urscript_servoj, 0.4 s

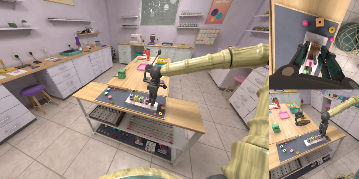R joints 138 50 40 121 -69 -68 -3, 620 -265 101, -1 0 -100, -84 55 0, 37. Torso joints 494. Base. Head -12 36. Camera 136 -19 578, 79 -17 -59, -21 -98 0
servoj([2.4004, 0.8764, 0.6948, 2.1120, -1.2093, -1.1908, -0.0526])
rq_move(172)
set_torso([0.494])
set_base([0.000, 0.000, 0.0000])
set_head([-0.2094, 0.6268])

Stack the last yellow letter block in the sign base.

servoj([2.4667, 0.8722, 0.7465, 2.0682, -1.1188, -1.2855, -0.0797])
rq_move(163)
set_base([0.000, 0.000, -0.0001])
